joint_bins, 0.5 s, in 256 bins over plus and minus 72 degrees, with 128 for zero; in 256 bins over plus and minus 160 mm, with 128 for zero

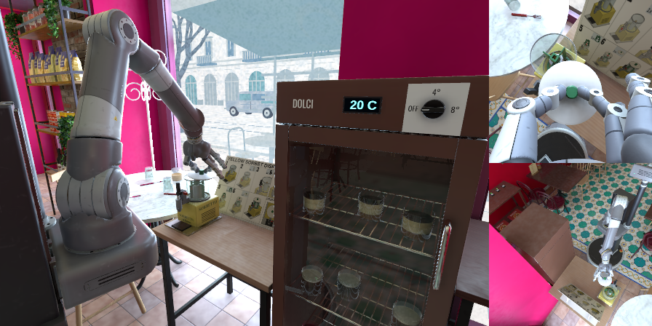R joints -54 20 -22 114 38 25 36, 541 385 297, 33 40 -85, 71 -70 -5, 17, tips 0 -19 175, 30 101 174, 0 21 178, -30 97 175. Torso joints 730. Base. Camera -32 -650 639, 60 76 -26, 78 -62 -1

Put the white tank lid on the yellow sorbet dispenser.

107 151 115 101 110 134 161 3 128 128 128 128 124 130 128 128 128 128 128 128 128 128 128 128
